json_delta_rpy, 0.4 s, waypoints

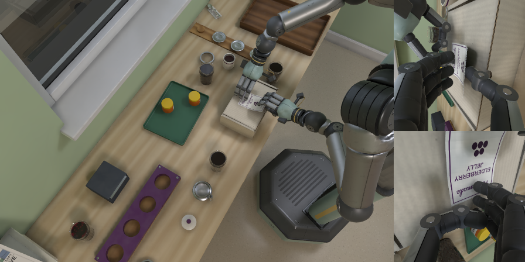R 490 152 86, -15 50 -86, -31 80 52, 0, tips 0 22 108, 23 28 146, 0 27 148, -23 25 147. L 382 139 118, 88 11 -46, -45 -15 -88, 15, tips 0 17 145, 23 -16 146, 0 -15 146, -23 -16 147. Base. Camera 57 777 1288, 32 -27 -91, -65 -76 0

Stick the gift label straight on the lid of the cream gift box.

{"right": {"position": {"x": 0.8, "y": -2.7, "z": -5.2}, "rotation": {"roll": -1.0, "pitch": -0.1, "yaw": -0.2}, "thumb": {"thumb_x": 0.0, "thumb_y": 0.0, "thumb_z": 1.0}, "index": {"index_x": 0.0, "index_y": -0.3, "index_z": 0.0}, "middle": {"middle_x": 0.0, "middle_y": -10.3, "middle_z": -2.1}, "ring": {"ring_x": 0.0, "ring_y": -1.6, "ring_z": 0.1}}, "left": {"position": {"x": 0.7, "y": 0.1, "z": 0.1}, "grip": 0.00, "thumb": {"thumb_x": 0.0, "thumb_y": -11.6, "thumb_z": 1.3}, "index": {"index_x": 0.0, "index_y": 4.8, "index_z": 0.0}, "middle": {"middle_x": 0.0, "middle_y": 10.9, "middle_z": -2.1}, "ring": {"ring_x": 0.0, "ring_y": 4.9, "ring_z": 0.0}}}
